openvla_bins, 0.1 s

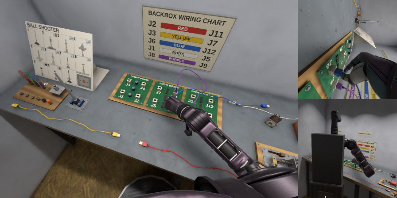R 115 15 649, 23 -27 93, -95 -28 16, 0, tips 13 31 104, 14 48 105, 6 37 57, -8 34 51, -18 34 46. Base. Camera 1421, 0 -59 -81

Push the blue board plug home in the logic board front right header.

126 130 119 128 130 131 51 128 128 128 128 128 128 128 128 128 128 128 128 128 128 128 128 128 128
